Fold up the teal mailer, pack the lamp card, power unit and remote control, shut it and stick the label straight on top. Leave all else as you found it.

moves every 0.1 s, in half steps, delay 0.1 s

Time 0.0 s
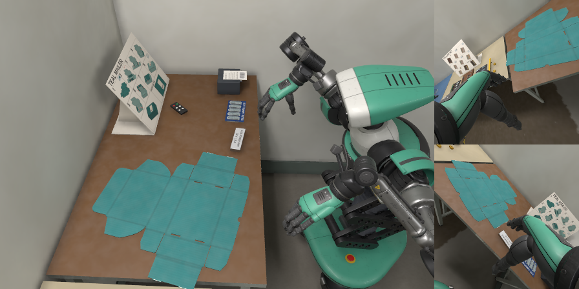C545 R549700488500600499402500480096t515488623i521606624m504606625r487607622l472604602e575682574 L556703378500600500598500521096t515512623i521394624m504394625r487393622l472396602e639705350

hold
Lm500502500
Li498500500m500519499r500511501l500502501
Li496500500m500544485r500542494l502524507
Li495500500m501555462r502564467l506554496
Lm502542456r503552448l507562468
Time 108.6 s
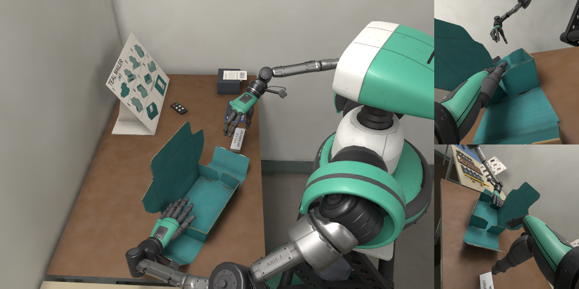C545 R514716486478595478433469432096t515488623i524605625m507606625r490540566l478539559e621669516 L465754398531586540471549418027t556396574i526360602m504347602r482355597l461378586e505690328

Re502560476 Ll497505503
Re501568469 Ll497504503
Re498574463 Ll497504503
R496500501e491576456 Ll496504502
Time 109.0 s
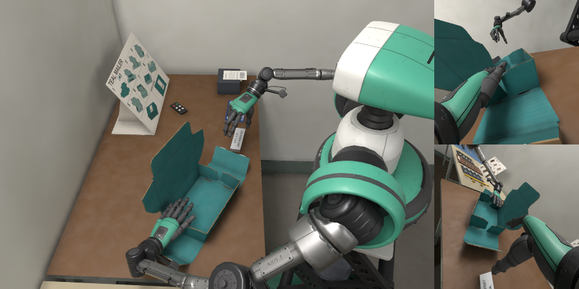C545 R514716486478595478433469433096t515488623i524605625m507606625r490540566l478539559e621682510 L465754398531586540470549418028t556396574i526360601m504347602r482355597l461378586e505689328

Re487574454 Ll496503501
R496500501e489548466 Ll496502500
Ll497501499
Ll497501499
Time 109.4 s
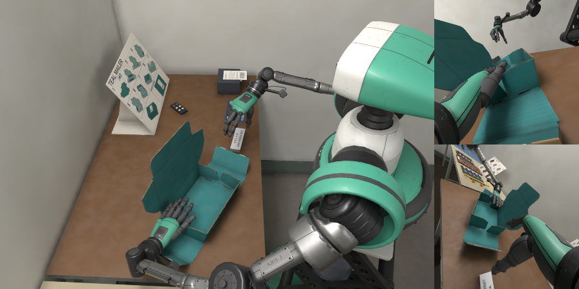C545 R514716486478595478433469433096t515488623i524605625m507606625r490540566l478539559e619693503 L465754398531586540471549418028t556396574i526360601m504347602r482355597l460377585e505689328

Ll497501499
Ll497501499
Ll497501499
R494508500499500501500t500509502i500495501m500495500 Ll497501499
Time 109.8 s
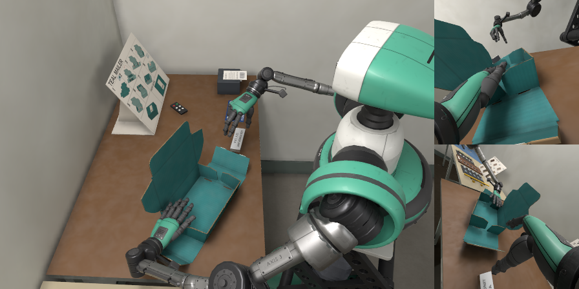C545 R514716486478595478433469433096t515488623i524605625m507606625r490540566l478539559e619693503 L465754398532586540471549418028t556396574i526360601m504347602r482355597l459374582e505690328

R494524500496496504500t500515502i500490501m500490500 Ll498501499
R494540497494494506500t500515501i500489500m500488500 Ll498501498
R493546496493494507500t500511500i500493499m500488500 Ll498501499
R493548496491494505500t500509499i500492499m500488500
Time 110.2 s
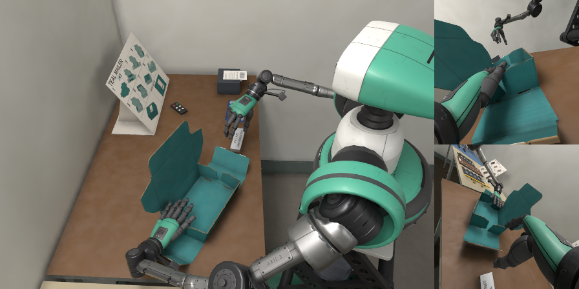C545 R513722486476594475436465432077t515503625i523593626m507596625r490540566l478539559e618696500 L465755398532586539471548417028t555396574i526360601m504347602r482355597l458373578e505690329

R494546497491492505500t500511500i500489500m500488500 Ll500502501
R494544497494492506500t500513500i500488500m500488500 Ll501502502
R494544497494494506500t500511500i500488500m500488500 Ll501502503
R493542493494496506500t500500499i500499500m500499500 Lt501501501l501502503
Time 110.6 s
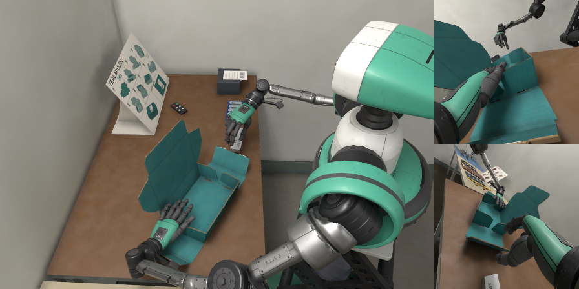C545 R512731485474591469441459430050t515516625i523581625m507581625r490540566l478539559e616700497 L465755398534586538472548417027t555396574i526360601m504347602r483354596l458375579e505690329

R490538487t500509499i500495500m500495499r500500499l501500499 Ll501502504
R489536483499498501500t500501500m500496500r500500501l501500500 Lr499502503
R489534480t500503500i500495500m500495500 Ll500502504
R488532479t500506499i500496499m500497499r501500500 Ll500503504
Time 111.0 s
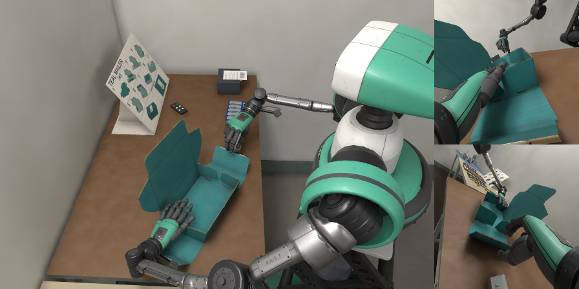C545 R510739482472590465443456430039t515521624i523575626m506574625r490540566l479539559e613703493 L465755398534586539472548417028t555396575i526359601m504347602r483354596l459375581e505690329

R488532479t500499500i500499500m500499500r501500500 Lr499502503l500503504
R488528481t500506499i500496499m500496499r500500499 Ll500503504
R493516490t500497501i500500501m500500501r499500500 Ll500503504
Lr500504505l500503504
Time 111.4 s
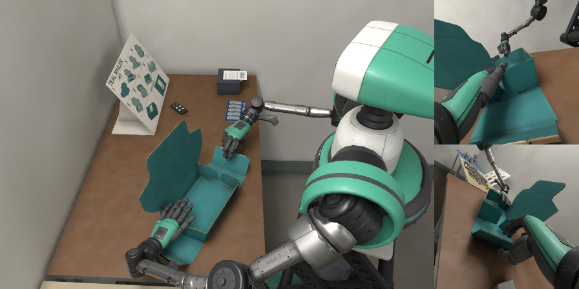C545 R508745478473590465443456430032t515524624i523572625m506571624r490540566l479539559e612705491 L466755398533586539472548417028t556396575i526359601m504347602r482354597l460376583e505690329

Rm500502501 Lr500505505l500503504
Lr499505505l500503505
Li500501500l500505506
Li500497496r499500499l500504505
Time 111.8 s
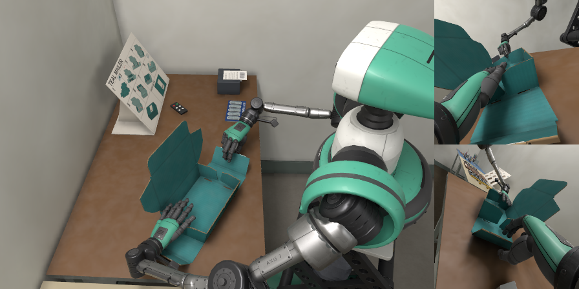C545 R508745478472590466443456430036t515521625i523573626m506573625r490540566l479539559e612705491 L465755398533586539472549417028t556396575i526359601m504347602r482359602l460375583e505689329

Lr500497496l500505506
Lr500496496
Ll499504505
Lt500500499i501497496
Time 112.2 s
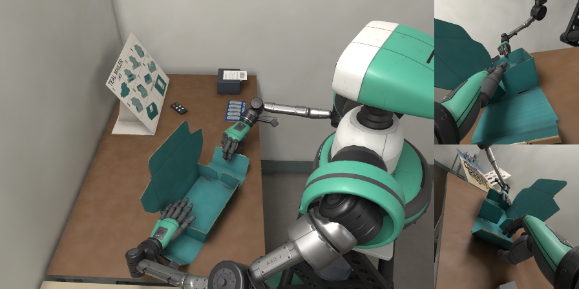C545 R508745478472590466443456430037t515521625i523573626m506573625r490540566l479539559e612705491 L465755398533586539471549417028t556396575i526359601m504347602r482356598l461376584e505690329

Ll498505506
Li500501500l498505505
Rt500503500i500496500m500497500 Lt499500500i500497496
Rt500506500i500493500m500495500 Lt500500501l498506507
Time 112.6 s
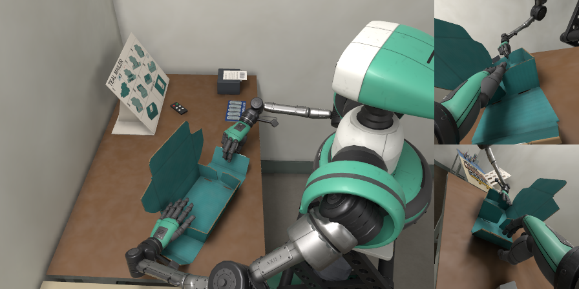C545 R508745478472590466443456430036t515521625i523573626m506573625r490540566l479539559e612705491 L465754398532586540471549418028t556396574i526361602m504347602r482355598l461375583e505689328

R497500500i500493500m500495500
Rt500505500i500493500m500495500 Ll497506506
Rt500505500i500493499m500495500 Li500501500l497505505
Ri500493499m500495500 Li501497496l497504504
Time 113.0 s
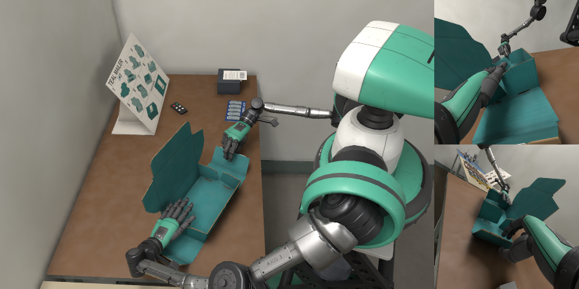C545 R508745478472590466443456430023t515528625i524564626m506566626r490540566l479539559e612705491 L465754398532586540471549418028t556396575i526359601m504347602r482355598l460377586e505690328

Rt500504500i500493500m500494500 Ll498504504
Rt500505500i500495500m500494500 Lt500500499
Rt500505500i500495500m500494500 Ll498505504
Rt500505500i500494500m500494500 Li500497496
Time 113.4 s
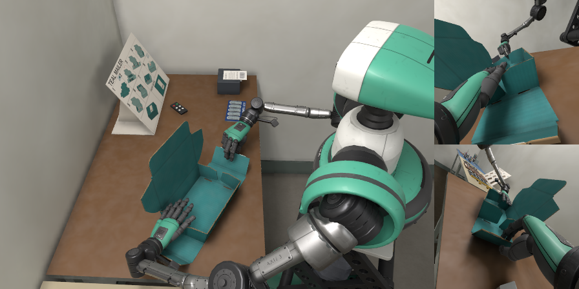C545 R508745478472590466443456430010t515533625i524556626m506559626r490540566l479539559e612705491 L465755398532586540471549418028t555396574i527359600m504347602r482355598l460377585e505690328

Rt500505500i500495500m500494500 Lt499500500i500501500
Rt500505500m500494500 Li500497496l499503503
Lt500500501i500497496r501499499l500502503
Rt501514495i498493497m499494496r500500499l500500499 Lr501499498
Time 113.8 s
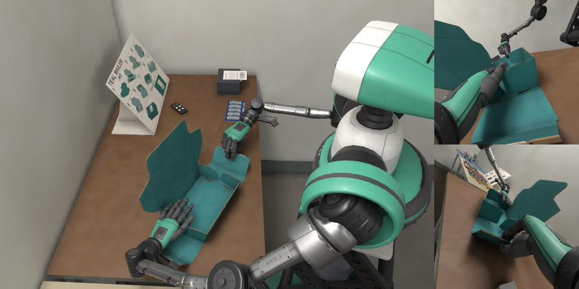C545 R508745478472590466443456430001t515537625i524552626m507554626r490540566l479539559e612705491 L465755398533586539472548417027t554396574i526360602m504347602r482355598l459378585e505690329

Rt503528487i496486494m498488492r500500497l500500498 Lt500500501r501499498
Rt505538478i495481490m498482488l501500497 Lt501501500r500501500l500504505
Rr500500497 Ll501505506
R499498501t506536480i495481491m500481489r500500497l501501497
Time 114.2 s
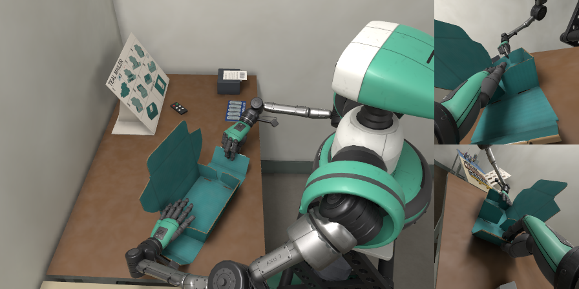C545 R508745478472590466443456430000t514540624i522550625m505553625r490540563l479539557e612705491 L465755398533586539472549417028t555396574i526360601m504347602r483355597l459376584e505690329

R496486498 Lt500499500
R494474494501500499500r500500497l500500498 Lt502500500l500505506
R492466489507500496500t506536480r500501497l500500498 Lt501500500
R489466483511500492500 Ll499505506
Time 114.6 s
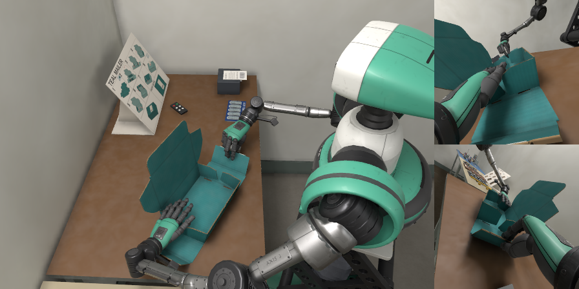C545 R508741477473590466443457430000t515539624i525549625m506553625r490540560l479539554e612704492 L465755398533586539472549417028t556396574i526360601m504347602r483356597l461377585e505689329

R488466479513500490500 Lt501500500
R486466477514500489500i493482491r500501498l500501498 Lt500500501
R485466476516500488500
R482468476516500485500 Lt499500500l498505505
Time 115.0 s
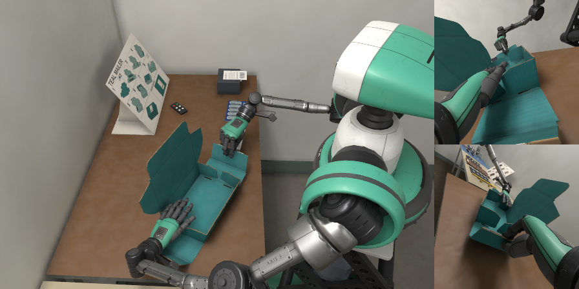C545 R506735473479595475440468426000t515540624i524550625m506553626r490541558l479540552e609701496 L465755398532586540471549418028t556396574i526360601m504347602r483356597l461377585e505690328

R481472471516500485500i494481490r500501499l500501499
R481476468519500485500 Ll498505505
R479478467519500485500
R478478466520500483500 Lt499499500
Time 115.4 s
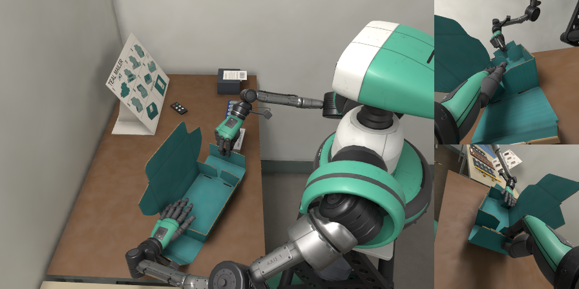C545 R503729468490599488438485423000t514540624i524550625m506553626r490542556l478541551e600699499 L465755398532586540472549418028t556396574i526360601m504347602r483356597l460378586e505690328

R477482464520500483500
R477484464519500485500
R477486464519500485500
R475488463519500485500 Lt501501500
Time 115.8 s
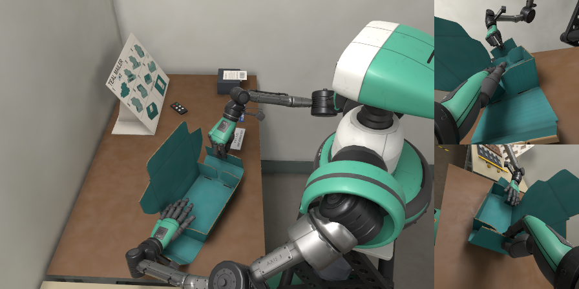C545 R499726462501600502437503423000t514540624i524550625m506553626r490542556l478541551e588697498 L465755398532586540471549418028t555396574i526360601m504347602r483356597l460378586e505690328

R475492463519500485500 Ll499504504
R477494461516500485500
R478498463512500489500 Lt500500501
R480500464 Lt502501500l499504504
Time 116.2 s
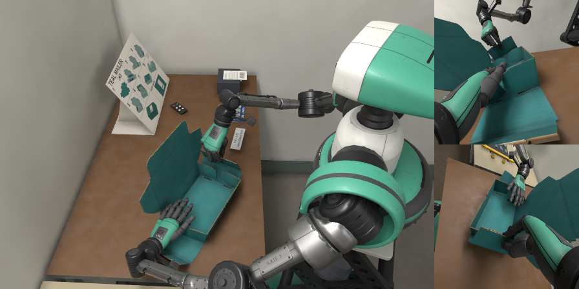C545 R495724455512598515438519424000t514540624i524550626m506553626r490542556l478541551e576696494 L465755398533586539471549417028t555396574i526360601m504347602r483356597l460378586e505690329

R482502470 Lt501500500l499504505
R486500477
R490502487 Lt499500500l499504505
Lt499500500l500504505
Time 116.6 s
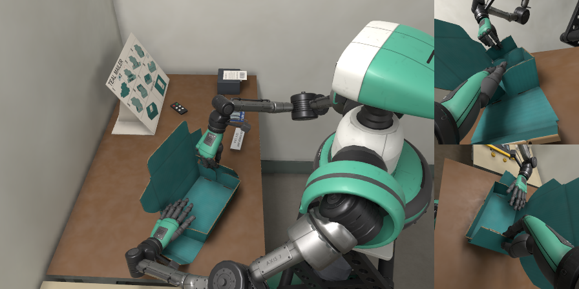C545 R493724450513598517438521424000t514540624i524550626m506553626r490542556l478541551e572696491 L465755398532586539471549417028t557396574i526359601m504347602r483356597l460377585e505689329

Ll500504504
Rt508535481i494480490m498481488r499501499 Lt499500500
Ll499505505
R496500498
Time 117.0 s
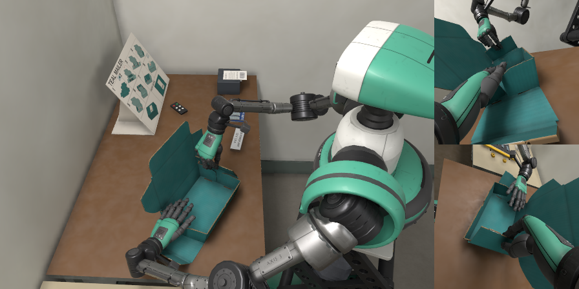C545 R492724449513598516438521424000t515540624i524550626m507553626r490543556l478541551e572696491 L465755398532586539471549417028t554396574i526359601m504347602r483356597l461377585e505690329

R499500501t506529486i495483492m498484490 Lt501500500
R509502521497500500500t502512496i498493498m499494497 Li500501500
R520506544496500501500t500499500i500501500m500501500 Li500497496l498504504
R528510559491500505500t500499500i500501500m500501500
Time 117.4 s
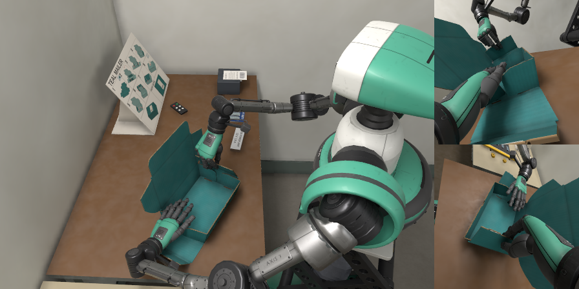C545 R494724452512598516438520424000t515539624i524551626m507553626r489543556l478541551e576696494 L465755398533586539471549417027t555396574i526361602m504347602r483356597l461377585e505690329

R531516561487500510500t500499499i500503500m500502500
R530524560480500514500t500500499i501507501m500503500
R530528557473502518500t501497500i501508500m500506500r500499501l500500501 Li501497496
R526518550473502521500t501490500i500513498m500510500r500498504l500499504 Lt500500501i500501500
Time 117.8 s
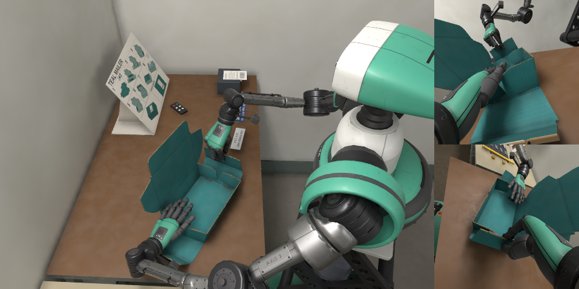C545 R500728463504600505437506422003t514536624i523552626m507556626r489543556l478541551e592697499 L465755398533586539471549417028t555396574i526359601m504347602r483356597l460378585e505690329

R522504543478500518500t501485501i500518499m500514500l501497504 Li501497496
R513484531484500512500t500483500i500520499m500516499r500499506l501499504 Lt501500501
R509468521490500507500t500487500i500515501m500513500 Ll499503505
R507458516491500505500t500493500i500508500r500500504l500500502 Lt501501500
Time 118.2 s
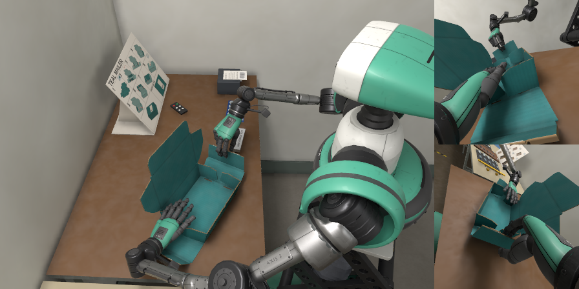C545 R504727471492599491437488423037t515520624i524573625m507572625r490541561l478540555e603696502 L465755398533586539471549417028t556396575i527360601m504347602r483356597l460378585e505690329

R507458516493500504500l500500502 Lt499499500i500501500
R504474513494500503500r500500502 Li500497496
Rr500500502l501500502
hold
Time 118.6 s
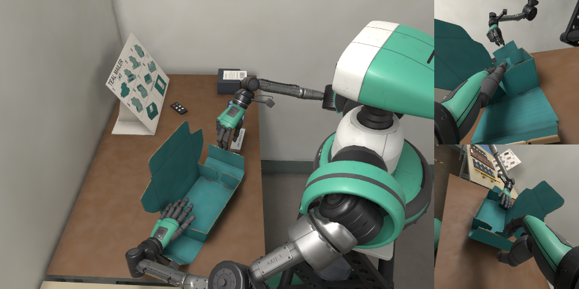C545 R506720473489598487438482424047t515515625i524578625m507577626r490541564l478540558e605695503 L465755398532586540471549418028t555396575i526361602m504347602r483356597l460376584e505689328

Rr500499501 Ll500506506
R497500500l500500501
Li500501500
R500500503499500501500t500496500i500505500m500505500 Li500497496
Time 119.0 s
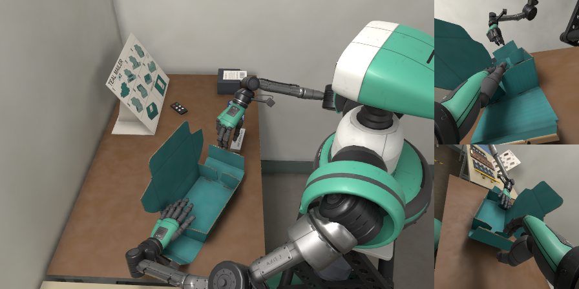C545 R506720473489598487438482424047t515515625i524578625m507577626r490540566l478539559e604695503 L465755398532586539471549417028t555396574i526360601m504347602r483356597l461378586e505690328

R504502507497504503500t500495500 Ll499504505
R508504511493508504500m500505500 Lt501500500l499503504
R508504514491508505500
R508504514493508507500 Ll499504505
